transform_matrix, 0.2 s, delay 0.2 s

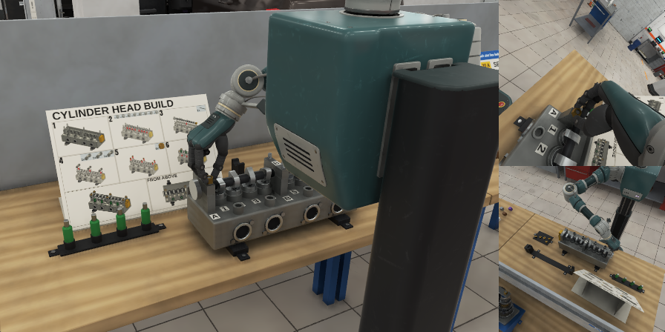R 449 50 180, 0 0 -100, -7 100 0, 6, tips 17 35 123, 25 61 127, 5 51 124, -10 43 56, -22 42 51. Base. Camera -426 442 640, 79 -45 -42, -48 -88 3
matrix: -0.997 -0.075 -0.002 0.449 -0.075 0.997 0.001 0.050 0.002 0.001 -1.000 0.180; gripper: 0.006; thumb: 0.017 0.035 0.123; index: 0.025 0.061 0.127; middle: 0.005 0.051 0.124; ring: -0.010 0.043 0.056; little: -0.022 0.042 0.051
base: 0.000 0.000 0.000

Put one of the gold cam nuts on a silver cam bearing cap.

matrix: -0.987 0.162 0.009 0.449 0.163 0.987 0.012 0.051 -0.007 0.014 -1.000 0.181; gripper: 0.000; thumb: 0.019 0.042 0.121; index: 0.022 0.047 0.122; middle: 0.005 0.049 0.123; ring: -0.010 0.044 0.056
